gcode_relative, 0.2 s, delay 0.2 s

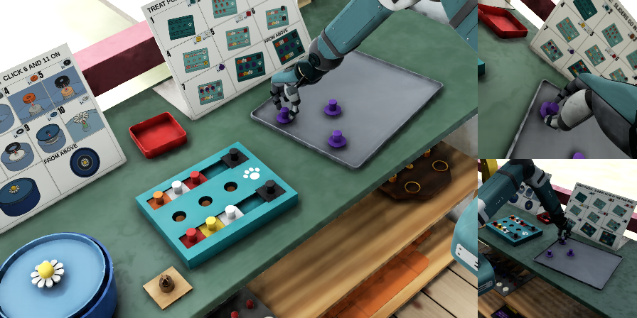R 705 87 856, 0 7 -100, 100 1 0, 19, tips 15 23 124, 15 71 125, 7 43 75. Camera -222 764 1785, 63 -36 -68, -57 -82 -9

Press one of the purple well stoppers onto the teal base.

G91 G1 X0.0 Y0.0 Z0.0 A0.0 B0.0 C0.0 S14.6
M100 (thumb) -0.2 5.1 0.0
M100 (index) 0.1 -4.1 0.0
